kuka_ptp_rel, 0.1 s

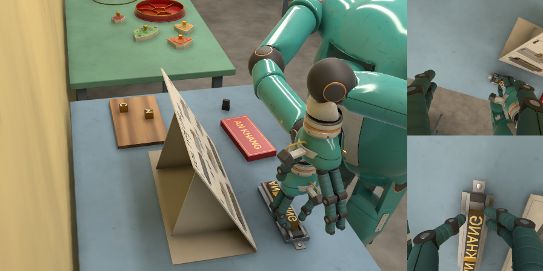R joints 90 -5 -68 55 74 -90 83, 404 190 41, 0 0 -100, 99 -11 0, 31, tips 0 -24 145, 12 22 146, -12 26 146. L joints 89 67 -58 80 -85 105 -57, 516 323 255, 0 0 -100, 0 -100 0, 126, tips 0 75 145, 12 -74 147, -12 -74 147. Torso joints 485. Base. Camera 1024 789 836, -43 -70 -57, -86 50 3

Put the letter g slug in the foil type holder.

R: GRIP(33.3)
R: SET_index({index_x 0.0, index_y -1.7, index_z 0.0})
